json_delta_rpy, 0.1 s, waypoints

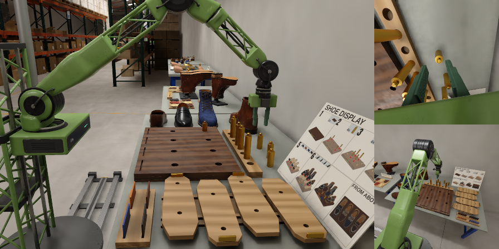R 983 -12 110, 0 1 -100, 100 0 0, 40. Base. Camera 575 -1166 467, 7 95 -29, 100 -7 1

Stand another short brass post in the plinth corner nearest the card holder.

{"arm": {"position": {"x": 4.5, "y": -2.9, "z": -17.6}, "rotation": {"roll": -0.1, "pitch": -0.3, "yaw": 0.0}}, "base": {"forward": 0.1, "left": 0.0, "turn_left": 0.0}}
